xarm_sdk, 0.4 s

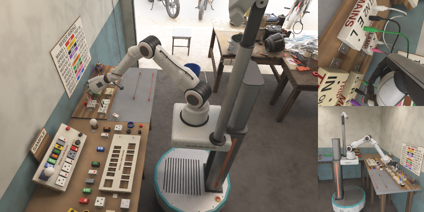R 808 -338 75, 59 -61 -52, 62 76 -19, 0, tips 25 54 155, 26 78 156, 9 64 89, -14 61 79, -32 59 72. Base. Camera 186 869 1132, 7 -70 -71, -100 -9 0
arm.set_servo_cartesian([808.2, -337.5, 74.7, -159.9, 56.3, 157.8])
arm.set_gripper_position(0)
arm.move_thumb(24.9, 54.0, 154.6)
arm.move_index(26.1, 78.1, 156.4)
arm.move_middle(9.3, 64.4, 88.9)
arm.move_ring(-14.4, 61.1, 79.2)
arm.move_little(-31.6, 59.4, 71.8)
base.move(0.0, 0.0, 0.0)

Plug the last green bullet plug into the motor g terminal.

arm.set_servo_cartesian([817.4, -338.0, 69.1, -160.0, 56.3, 157.8])
arm.set_gripper_position(2)
arm.move_thumb(24.9, 61.0, 151.6)
arm.move_index(27.1, 72.1, 153.3)
arm.move_middle(9.3, 64.1, 88.4)
arm.move_ring(-14.8, 61.1, 79.2)
arm.move_little(-30.9, 59.1, 71.7)
base.move(0.0, -0.1, 0.0)
